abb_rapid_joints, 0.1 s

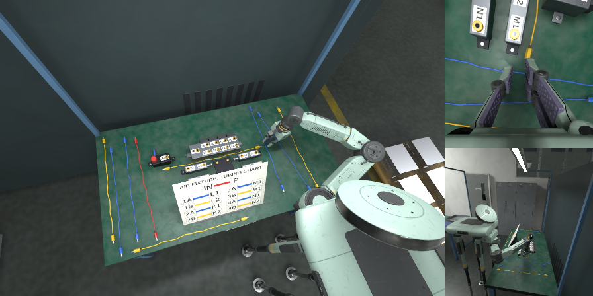R joints 70 108 -77 121 121 -80 131, 617 23 98, 0 26 -97, 98 19 5, 20. Torso joints 594. Base. Camera 168 502 1189, 39 -18 -90, -27 -96 8
MoveAbsJ [70.1,108.0,-76.8,120.6,121.3,-79.9,130.7], vmax, fine, tool0;
g_MoveTo 20.4;
Set_torso [594.2];
Set_base [0.0,0.0,0.0];

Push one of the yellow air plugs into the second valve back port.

MoveAbsJ [66.0,108.2,-81.3,119.1,120.3,-74.7,139.1], vmax, fine, tool0;
Set_base [-0.1,0.1,0.0];
